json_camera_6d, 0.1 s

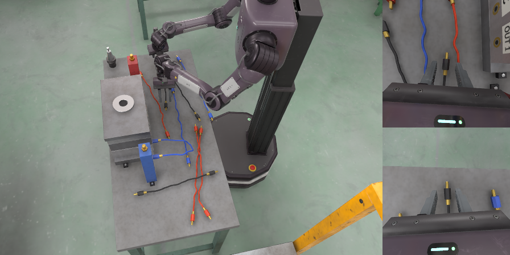R -198 -424 1792, -15 14 98, 95 -26 18, 38. L -136 -148 1617, 2 84 54, -100 6 -5, 38. Base. Camera 1348, 1 -53 -85
{"right": {"position": [-0.198, -0.424, 1.792], "rotation": [-0.277, -0.956, 0.100, 0.950, -0.257, 0.179], "gripper": 0.038}, "left": {"position": [-0.136, -0.148, 1.617], "rotation": [0.072, 0.540, -0.839, -0.997, 0.056, -0.050], "gripper": 0.038}, "base": [0.000, 0.000, 0.000]}

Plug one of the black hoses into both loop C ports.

{"right": {"position": [-0.196, -0.414, 1.807], "rotation": [-0.270, -0.957, 0.103, 0.952, -0.250, 0.175], "gripper": 0.038}, "left": {"position": [-0.136, -0.136, 1.632], "rotation": [0.061, 0.543, -0.838, -0.998, 0.046, -0.043], "gripper": 0.038}, "base": [0.000, 0.000, 0.000]}
